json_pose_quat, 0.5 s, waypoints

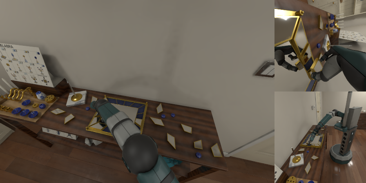R 28 797 858, 47 40 -79, -70 71 -5, 27, tips 16 17 125, 15 73 125, 7 45 62. Base. Head 57 46. Camera -17 242 1514, 38 59 -72, 84 -54 0
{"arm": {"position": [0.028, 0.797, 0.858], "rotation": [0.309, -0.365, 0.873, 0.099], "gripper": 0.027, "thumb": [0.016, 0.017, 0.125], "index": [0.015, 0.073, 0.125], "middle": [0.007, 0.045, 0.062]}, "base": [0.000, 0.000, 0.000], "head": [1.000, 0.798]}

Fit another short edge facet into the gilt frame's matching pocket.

{"arm": {"position": [0.023, 0.797, 0.854], "rotation": [0.308, -0.365, 0.872, 0.103], "gripper": 0.011, "thumb": [0.015, 0.028, 0.123], "index": [0.016, 0.062, 0.123], "middle": [0.007, 0.044, 0.063]}, "base": [0.000, 0.000, 0.001], "head": [0.999, 0.798]}
